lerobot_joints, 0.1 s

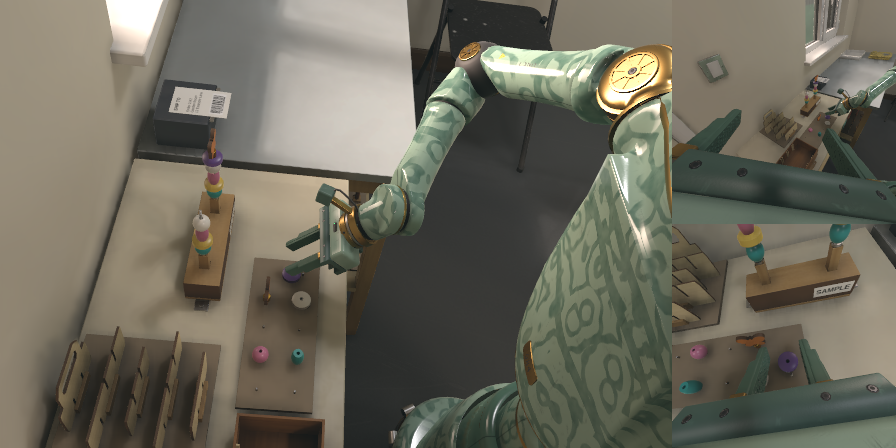R joints 47 52 -83 113 19 -69 -78, 485 -224 67, 72 4 -70, 6 -100 1, 40. L joints -2 63 47 137 -92 77 -52, 375 286 487, 63 -70 -34, -78 -53 -34, 110. Torso joints 338. Camera 497 376 953, -7 -61 -79, -99 -4 12
{"right_j1.pos": 46.9, "right_j2.pos": 51.8, "right_j3.pos": -82.8, "right_j4.pos": 113.1, "right_j5.pos": 19.0, "right_j6.pos": -69.2, "right_j7.pos": -78.3, "right_grip.pos": 37, "left_j1.pos": -1.7, "left_j2.pos": 63.1, "left_j3.pos": 47.3, "left_j4.pos": 137.0, "left_j5.pos": -91.9, "left_j6.pos": 76.9, "left_j7.pos": -51.9, "left_grip.pos": 100, "t1.pos": 337.7}

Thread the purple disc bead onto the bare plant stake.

{"right_j1.pos": 45.2, "right_j2.pos": 49.9, "right_j3.pos": -83.5, "right_j4.pos": 109.0, "right_j5.pos": 15.2, "right_j6.pos": -66.4, "right_j7.pos": -77.4, "right_grip.pos": 37, "left_j1.pos": -1.7, "left_j2.pos": 63.1, "left_j3.pos": 47.4, "left_j4.pos": 137.0, "left_j5.pos": -91.9, "left_j6.pos": 76.9, "left_j7.pos": -51.9, "left_grip.pos": 100, "t1.pos": 337.6}
